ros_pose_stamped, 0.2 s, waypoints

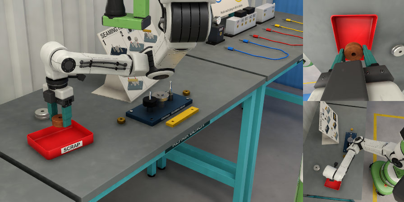R 756 -42 91, 0 0 -100, 95 -32 0, 56. Base. Camera 28 1107 797, 30 -85 -43, -94 -34 1
pose: {position: {x: 0.7560, y: -0.0417, z: 0.0908}, orientation: {x: -0.812, y: -0.583, z: -0.001, w: 0.001}}
gripper: {position: 0.0556}
base: {forward: 0.0000, left: 0.0000, turn_left: 0.000}

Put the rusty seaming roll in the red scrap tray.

pose: {position: {x: 0.7568, y: -0.0419, z: 0.0850}, orientation: {x: -0.812, y: -0.583, z: -0.002, w: 0.001}}
gripper: {position: 0.0453}
